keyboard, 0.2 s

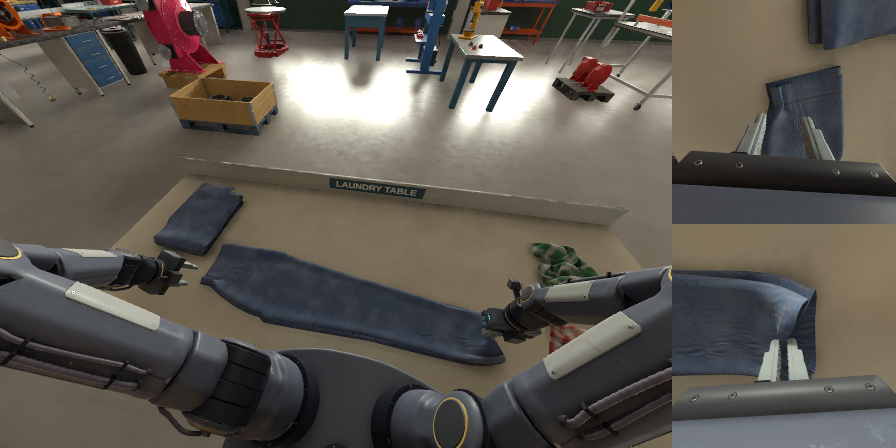R 444 695 189, -3 100 1, 98 3 -20, 8. L -468 639 346, 8 91 41, 43 -41 81, 44. Base. Head 11 49. Camera 1582, 0 75 66, 100 0 0

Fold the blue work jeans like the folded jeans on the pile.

R> a6 r12 w2 l1 x4
